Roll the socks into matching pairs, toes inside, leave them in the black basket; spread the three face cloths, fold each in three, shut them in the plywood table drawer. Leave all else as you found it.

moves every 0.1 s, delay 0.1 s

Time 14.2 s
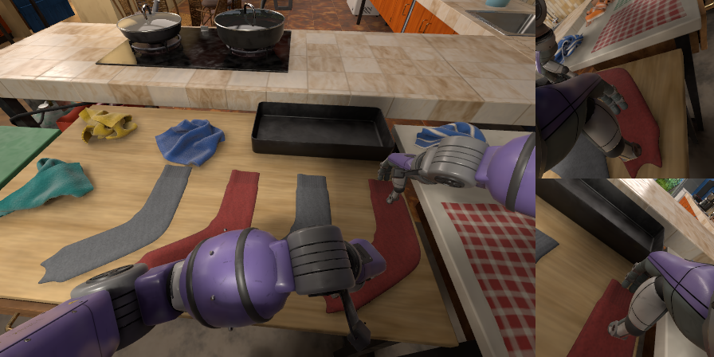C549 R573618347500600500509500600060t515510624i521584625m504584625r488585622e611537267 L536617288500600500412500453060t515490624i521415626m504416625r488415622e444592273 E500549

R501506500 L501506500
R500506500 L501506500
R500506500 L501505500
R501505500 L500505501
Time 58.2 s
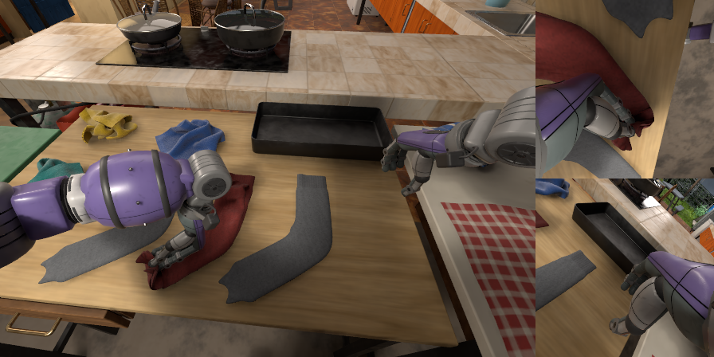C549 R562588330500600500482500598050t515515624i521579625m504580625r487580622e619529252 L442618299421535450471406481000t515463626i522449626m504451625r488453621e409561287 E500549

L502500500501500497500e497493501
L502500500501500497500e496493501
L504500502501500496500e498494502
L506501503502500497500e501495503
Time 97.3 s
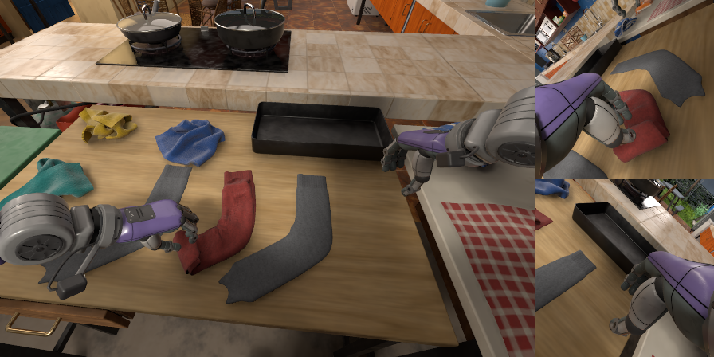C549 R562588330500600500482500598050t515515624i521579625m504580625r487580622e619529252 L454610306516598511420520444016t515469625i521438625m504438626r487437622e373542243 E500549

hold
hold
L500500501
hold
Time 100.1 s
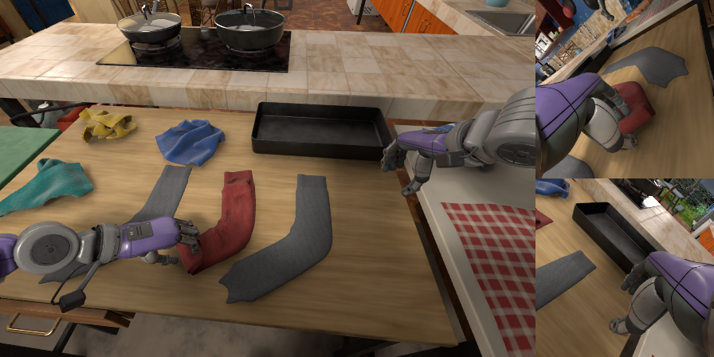C549 R562588330500600500482500598050t515515624i521579625m504580625r487580622e619529252 L451621305521597511415524453032t515477624i521429625m504430626r487429622e374543246 E500549

hold
hold
L501500500500500498500t500494500i500506500m500506500r500506500
L502501501501500497500t500488500i500511500m500512500r500511500
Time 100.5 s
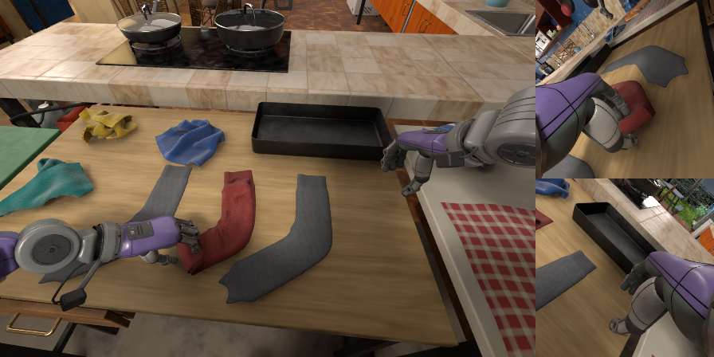C549 R562588330500600500482500598050t515515624i521579625m504580625r487580622e619529252 L451621305520597512415523453032t515477625i521429625m504430626r487429622e374543246 E500549

L502501501503500496500t500488500i500512500m500512500r500512500
L502501501503500495500t500495499i500503499m501502499r500506500
L502501500503500494500t501489497i499507498m501504498r500507500
L502501500504500494500t501485495i499509497m501505498
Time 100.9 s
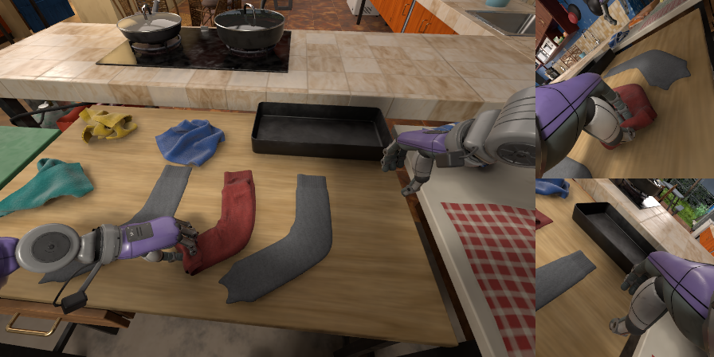C549 R562588330500600500482500598050t515515624i521579625m504580625r487580622e619529252 L452621305526595514417530454012t515466625i521439626m504440626r487441622e374544245 E500549

L501501501505500493500r500505500
L502502501505500490500
L502502501506500488500
L501501501508500487500
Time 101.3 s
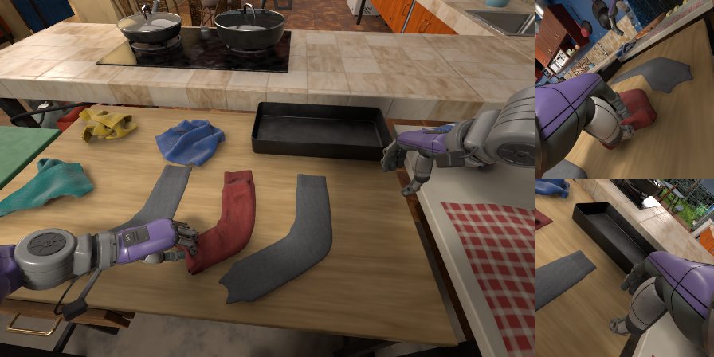C549 R562588330500600500482500598050t515515624i521579625m504580625r487580622e619529252 L454621306537591520421542456006t515462623i521441625m505442625r487446622e374550240 E500549

L500501501506499491500
Lm500504498
hold
hold
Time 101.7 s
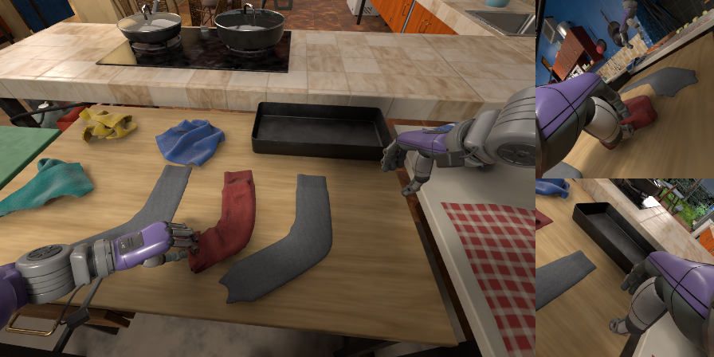C549 R562588330500600500482500598050t515515624i521579625m504580625r487580622e619529252 L454621306548584527427555459006t515462623i521441625m504442625r487446622e376557235 E500549

L500500500
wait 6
L500500500499500501500e500501499
L500499500498500503500e500499501
L501499500498500504500
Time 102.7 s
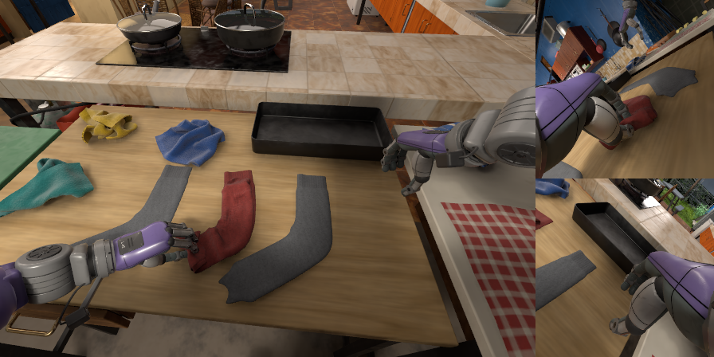C549 R562588330500600500482500598050t515515624i521579625m504580625r487580622e619529252 L454621306547584527427554459005t515462623i521441625m504442625r487446622e376557235 E500549

L501499501498500504500
L501499500497500505500
L501498500497500505500
L500498500497501505500e499492508
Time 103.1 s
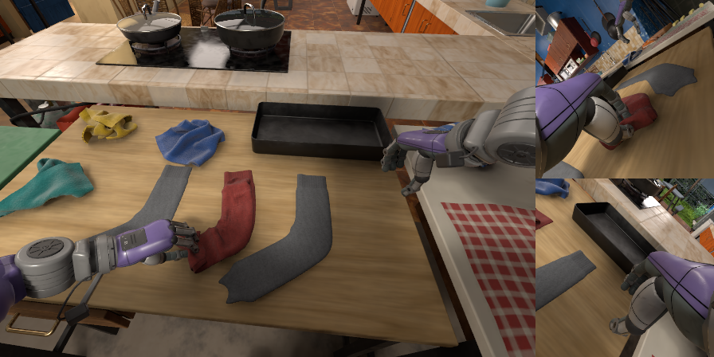C549 R562588330500600500482500598050t515515624i521579625m504580625r487580622e619529252 L454621306541588523423547457006t515462623i521441625m504442625r487446622e375553238 E500549

L500498500497501506500
L501498500496500506500
L501498501496500506500
L501498501496500507500
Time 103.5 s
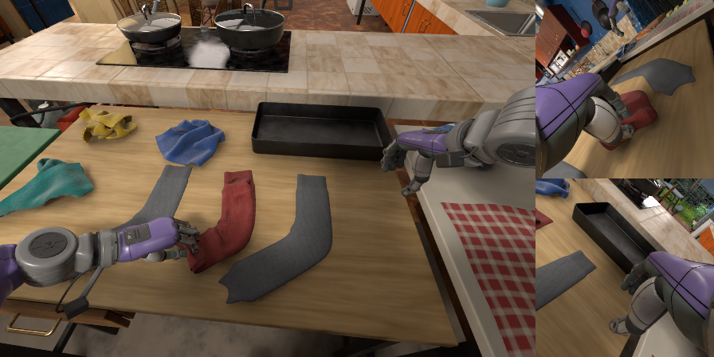C549 R562588330500600500482500598050t515515624i521579625m504580625r487580622e619529252 L454620306534592519419539455006t515462623i521441625m504442625r487446622e374550241 E500549

L501498500496500507500
L501497500496500507500
L501497501496500507500
L501497501496500507500
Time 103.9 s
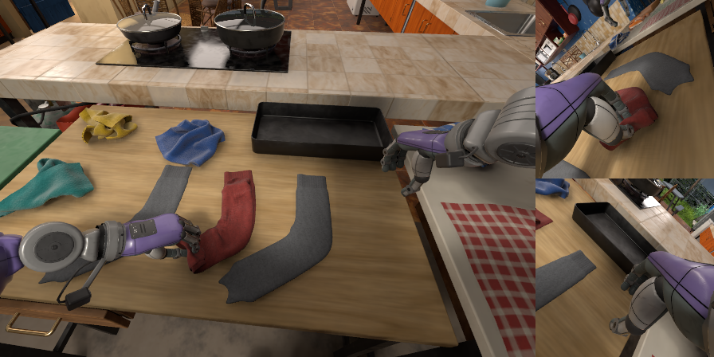C549 R562588330500600500482500598050t515515624i521579625m504580625r487580622e619529252 L454619306524596513416528454005t515462623i521441625m504442625r487446622e374545246 E500549

L501498501495500507500t501489496i500507498
L501498501495500508500
L501497501496500508500
L501497501496499508500
